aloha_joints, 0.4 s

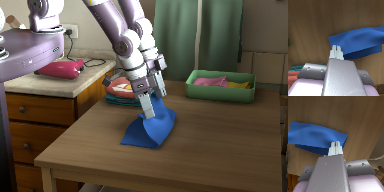R joints -8 30 44 72 14 18 -28, 537 -105 905, 26 11 -96, 40 -92 0, 4. L joints -14 36 28 90 -8 6 0, 528 77 905, 34 -7 -94, -35 -94 -6, 2. Torso joints 755. Base. Camera 850 -1221 1383, -26 90 -34, 96 28 -1
[-0.241, 0.632, 0.490, 1.567, -0.137, 0.099, 0.008, 0.02, -0.142, 0.524, 0.766, 1.263, 0.237, 0.314, -0.489, 0.04, 0.755, 0.000, 0.000, 0.000]

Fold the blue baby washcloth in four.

[-0.283, 0.425, 0.923, 1.342, -0.555, 0.119, 0.483, 0.00, -0.137, 0.446, 0.920, 1.278, 0.427, 0.208, -0.687, 0.01, 0.755, 0.000, 0.000, 0.000]
